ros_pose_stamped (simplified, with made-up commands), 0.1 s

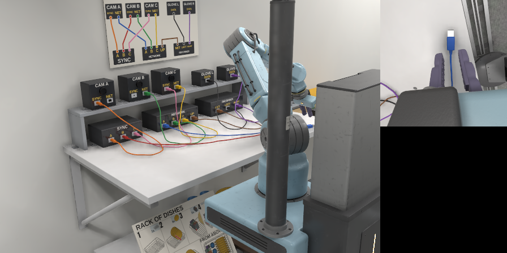R 335 -511 929, -6 -41 -91, -99 13 0, 22. Base. Camera -604 895 1401, 74 -60 -30, -64 -77 -4
pose: {position: {x: 0.3346, y: -0.5115, z: 0.9290}, orientation: {x: 0.643, y: -0.736, z: 0.140, w: 0.160}}
gripper: {position: 0.0223}
base: {forward: 0.0000, left: 0.0000, turn_left: 0.000}

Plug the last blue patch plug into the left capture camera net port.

pose: {position: {x: 0.3330, y: -0.5179, z: 0.9079}, orientation: {x: 0.630, y: -0.746, z: 0.137, w: 0.166}}
base: {forward: 0.0000, left: -0.0001, turn_left: 0.000}
